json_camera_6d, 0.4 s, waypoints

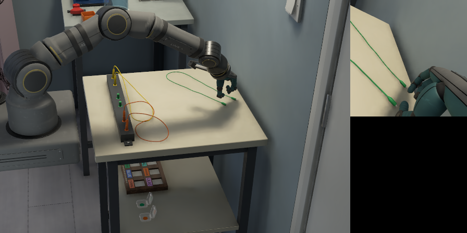R 165 -66 1887, -1 86 51, 69 -37 62, 10, tips 14 23 90, 15 55 91, 5 36 62. Base. Camera 965, 3 -85 -52
{"arm": {"position": [0.165, -0.066, 1.887], "rotation": [-0.720, -0.362, 0.591, 0.694, -0.366, 0.621], "gripper": 0.010, "thumb": [0.014, 0.023, 0.090], "index": [0.015, 0.055, 0.091], "middle": [0.005, 0.036, 0.062]}, "base": [0.000, 0.000, 0.000]}

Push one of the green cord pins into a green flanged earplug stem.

{"arm": {"position": [0.163, -0.037, 1.908], "rotation": [-0.723, -0.354, 0.594, 0.691, -0.370, 0.621], "gripper": 0.011, "thumb": [0.014, 0.023, 0.090], "index": [0.015, 0.055, 0.091], "middle": [0.005, 0.036, 0.062]}, "base": [0.000, -0.001, 0.000]}
